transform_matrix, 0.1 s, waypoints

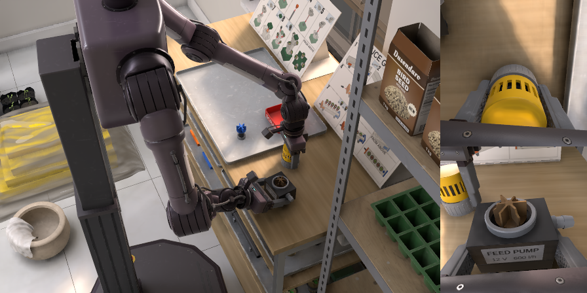R 420 -81 28, 89 24 -39, 26 -97 0, 80. L 504 42 21, 0 0 -100, 0 100 0, 57. Base. Camera -3 -1162 1454, 15 67 -73, 97 -26 -3
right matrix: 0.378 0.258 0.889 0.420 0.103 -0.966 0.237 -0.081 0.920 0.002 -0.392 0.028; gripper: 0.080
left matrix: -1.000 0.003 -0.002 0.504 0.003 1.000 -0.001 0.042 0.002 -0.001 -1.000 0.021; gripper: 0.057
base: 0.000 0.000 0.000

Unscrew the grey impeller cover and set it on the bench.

right matrix: 0.380 0.258 0.889 0.420 0.098 -0.966 0.238 -0.081 0.920 -0.003 -0.392 0.028; gripper: 0.067
left matrix: -1.000 0.003 0.004 0.503 0.003 1.000 -0.004 0.042 -0.004 -0.004 -1.000 0.020; gripper: 0.072
